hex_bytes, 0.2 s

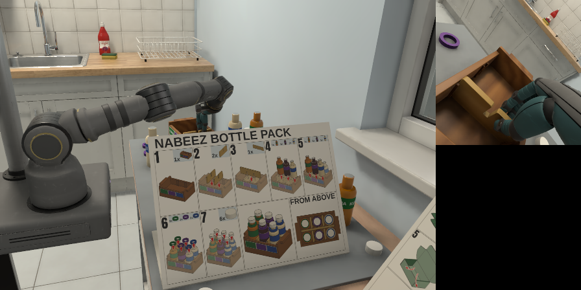R -47 463 1213, -3 100 0, -44 -1 90, 4, tips 13 30 104, 19 46 105, 4 47 105. Base. Camera 540, 1 39 92, 100 -2 0

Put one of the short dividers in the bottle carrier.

800800800800800800E537FB7B980C80583680A80083380A800800800
